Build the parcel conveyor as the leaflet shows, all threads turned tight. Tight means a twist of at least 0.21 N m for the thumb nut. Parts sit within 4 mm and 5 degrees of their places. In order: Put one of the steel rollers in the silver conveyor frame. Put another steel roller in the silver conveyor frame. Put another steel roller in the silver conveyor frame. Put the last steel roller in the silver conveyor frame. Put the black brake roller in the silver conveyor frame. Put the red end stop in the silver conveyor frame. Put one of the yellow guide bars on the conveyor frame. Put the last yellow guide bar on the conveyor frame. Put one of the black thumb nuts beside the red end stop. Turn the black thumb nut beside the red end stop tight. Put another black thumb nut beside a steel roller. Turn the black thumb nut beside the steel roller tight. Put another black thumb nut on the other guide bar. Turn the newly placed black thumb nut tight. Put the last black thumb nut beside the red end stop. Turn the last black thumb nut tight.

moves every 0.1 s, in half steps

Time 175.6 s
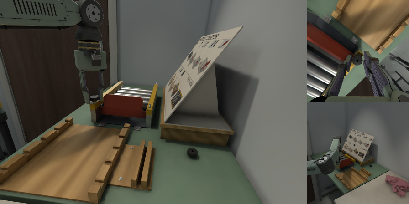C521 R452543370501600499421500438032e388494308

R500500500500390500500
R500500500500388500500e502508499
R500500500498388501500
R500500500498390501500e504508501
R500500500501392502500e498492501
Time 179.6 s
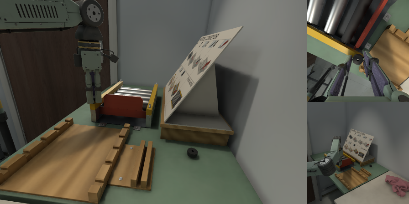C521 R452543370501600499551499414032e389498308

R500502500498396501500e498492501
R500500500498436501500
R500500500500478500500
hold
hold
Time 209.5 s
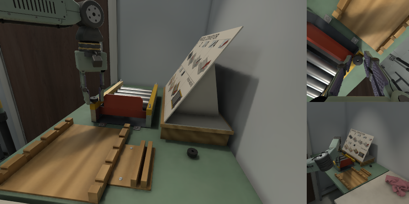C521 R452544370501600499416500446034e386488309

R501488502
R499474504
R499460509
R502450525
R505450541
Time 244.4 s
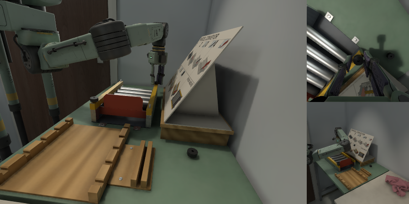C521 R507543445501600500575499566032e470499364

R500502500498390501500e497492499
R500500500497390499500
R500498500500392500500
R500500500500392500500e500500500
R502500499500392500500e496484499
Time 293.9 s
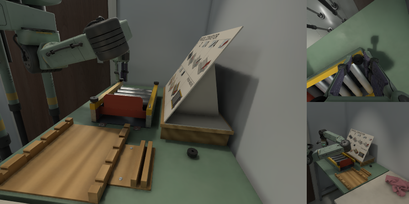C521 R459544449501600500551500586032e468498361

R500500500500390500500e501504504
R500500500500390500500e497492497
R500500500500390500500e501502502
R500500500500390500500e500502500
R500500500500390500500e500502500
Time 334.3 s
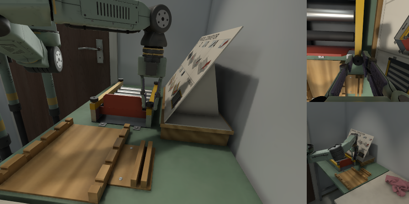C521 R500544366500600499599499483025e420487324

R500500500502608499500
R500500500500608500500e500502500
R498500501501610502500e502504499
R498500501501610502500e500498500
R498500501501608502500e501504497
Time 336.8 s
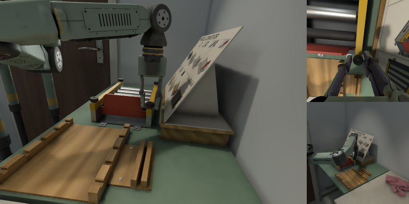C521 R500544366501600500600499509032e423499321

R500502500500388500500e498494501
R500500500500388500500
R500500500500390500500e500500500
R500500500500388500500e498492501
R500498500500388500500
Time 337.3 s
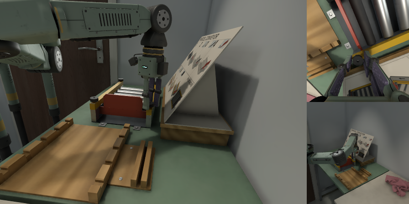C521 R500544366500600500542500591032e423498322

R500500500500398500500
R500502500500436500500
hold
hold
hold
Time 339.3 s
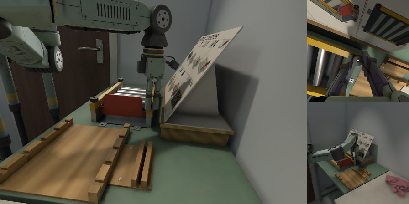C521 R500544366501600500518500402025e421488324

R496500501501612502500e499504498
R496500501501612502500e499504498
R496500501501610502500e499504498
R496500501501612502500e499504498
R496500501503596501510
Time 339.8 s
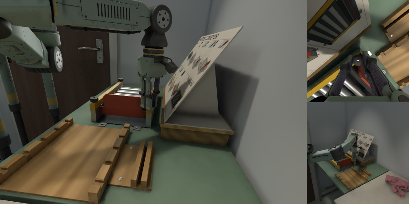C521 R500544366501600499424500435025e421488324

R496500501502516499507
R497500503500436500500
R501500502500398500500
R502500499500390500500
R500500500500390500500
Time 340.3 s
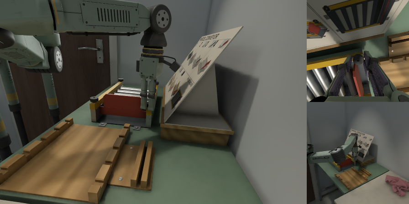C521 R500544366501600500480500402032e421493322

R500500500500388500500
R500500500500388500500
R499500498498390501500e506514498
R500500500500390500500e500500500
R500500500500392500500
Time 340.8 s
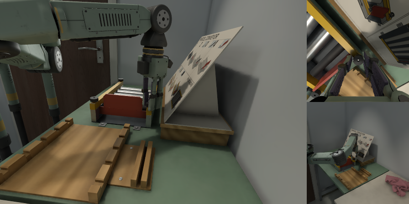C521 R500544366500600500575500433032e423498322

R500500500500392500500e500500500
R500500500500390500500e498492501
R500500500500388500500
R500500500500388500500e500500500
R500502500500390500500e496492501
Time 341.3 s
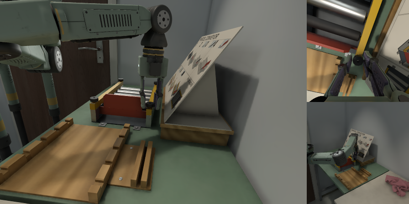C521 R500544366500600500595500530032e423499321

R500500500499392498500
R500500500500390500500e499504498
R500500500500390500500e498492501
R500498500500388500500
R500500500500398500500
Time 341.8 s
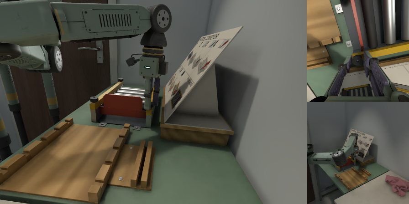C521 R500544366500600500523500597032e423499321

R500502500500436500500
hold
hold
hold
R500500500500546500488
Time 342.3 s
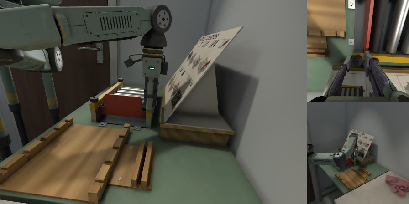C521 R500544366500600500508500600032e424502321

R500500500500592500500
R500500500500610500500
R500500500500612500500
R500500500500612500500
R500500500500610500492e488462508
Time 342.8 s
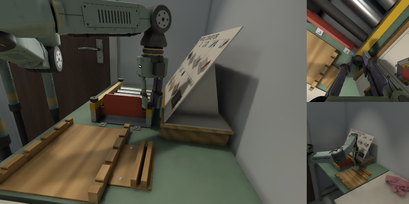C521 R500544366501600500590500544026e422495322

R500500500500608500500
R499500498500608500500
R497500499500612500504e496492501
R497500499501612502500
R497500499501610502500e500500500
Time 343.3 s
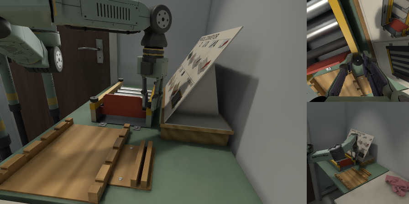C521 R500544366500600500584500446026e420488324

R497500499501610502500e501506497
R498500501500612500500e500500500
R498500501500612500500e501508497
R498500501500612500500
R498500501501610502500e502504499
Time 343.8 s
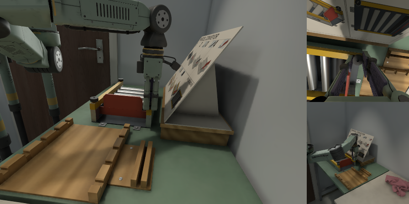C521 R500544366501600500496500400025e420488324

R498500501501608502500e502504499
R498500501501612502500e499494503
R498500501500610500500e500500500
R498500501500594500510
R498500501500518500507
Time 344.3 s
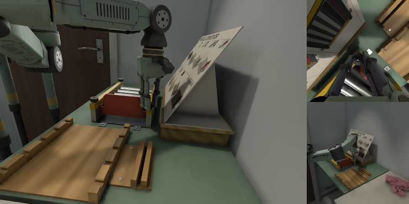C521 R500544366501600500419500441025e420488324

R498500501500442500500
R498500501501428502500
R498500501501444502500
R498500501500458500500
R501500502500460500500
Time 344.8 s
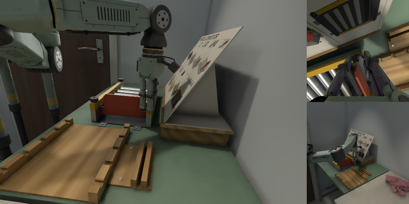C521 R500544366500600500458500409032e421492323

R500500500500462500500
R500500500500458500500
R500500500500432500500
R500500500500406500500
R502500499500394500500e508536493
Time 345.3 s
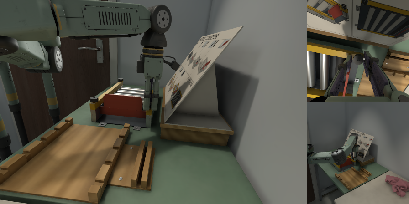C521 R500544366500600500521500402032e422496322

R500502500500392500500e503516497
R500500500500390500500e500498500
R500500500500388500500
R500500500500388500500e500500500
R500502500500390500500e496492501
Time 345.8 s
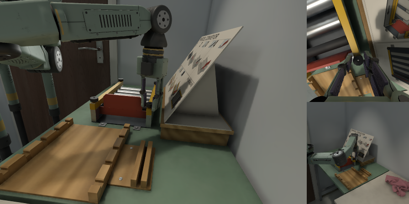C521 R500544366500600500595500469032e423499321

R500500500500390500500
R500500500500390500500e502504499
R500500500500390500500e498492501
R500498500500388500500
R500500500500388500500e500500500
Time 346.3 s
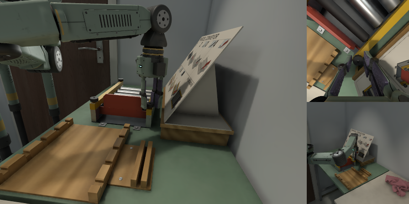C521 R500544366500600500582500557032e423499321

R500502500500390500500e496490501
R500500500500388500500
R500500500500398500500
R500500500500438500500
R500500500500476500500
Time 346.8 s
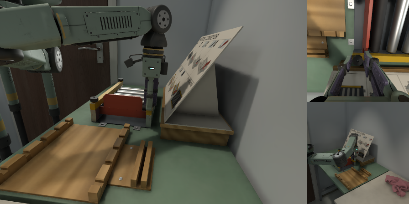C521 R500544366500600500506500600032e424501321

hold
hold
R500500500500546500488
R500500500500592500500
R500500500500610500500
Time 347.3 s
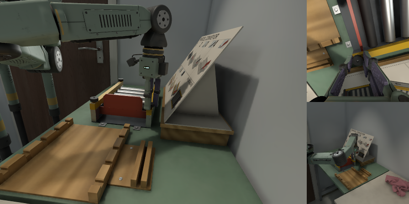C521 R500544366500600500546500589026e423499321

R500500500500610500500
R500500500500612500500
R500500500500606500500
R500500500500496500494
hold
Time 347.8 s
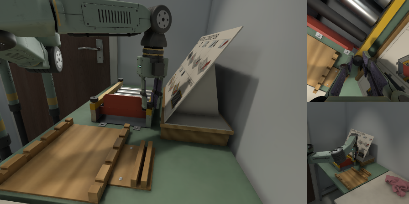C521 R500544366500600500584500554026e422494322

hold
hold
hold
R501500502500510500490
R501500502500522500500
R500500500500528500500
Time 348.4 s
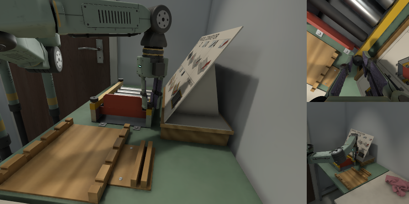C521 R500544366500600500587500549025e422494322

R500500500500528500500
R500500500500520500500
hold
hold
R500500500500502500510
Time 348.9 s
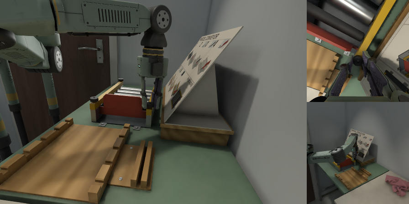C521 R500544367500600500593500537025e422493323

R500500500500500500509
hold
R500498500
hold
hold
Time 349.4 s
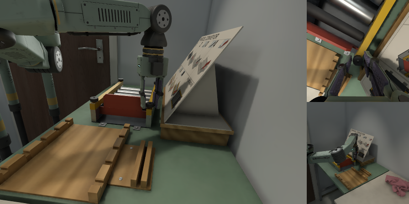C521 R500544367500600500593500537034e422493323

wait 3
R500494500
R498484501
R489470504498500494500
R476458510498498488516
R452450522495498478500
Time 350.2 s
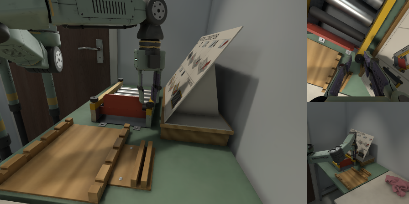C521 R497538368505600499592496538035e418490322

R432450530492498469500
R419452536492500463500
R414456538493500460500
R417462537495500464500
R426468532494502468500
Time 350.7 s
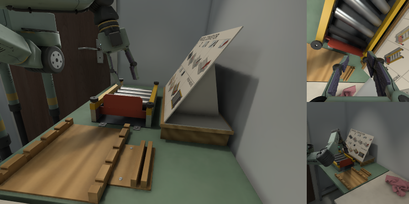C521 R476525377538592491586468540050e391488319

R449478523497502478500
R471486514500500487500
R487494506500500494500
hold
hold
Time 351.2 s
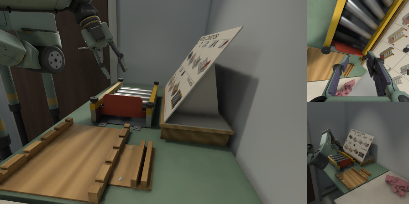C521 R468522381550586489582458540050e383489319

R500500500
hold
hold
hold
hold
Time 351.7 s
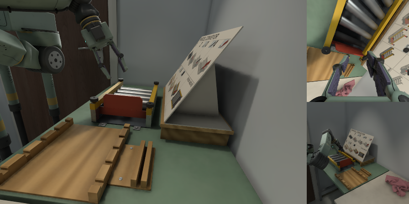C521 R468522381549586489582458540050e383489319

hold
hold
hold
hold
hold
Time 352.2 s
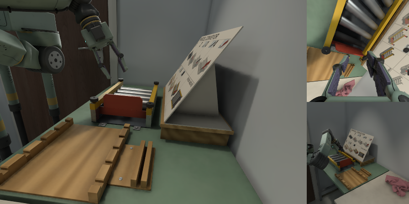C521 R468522381549586489582459540050e383489319

done
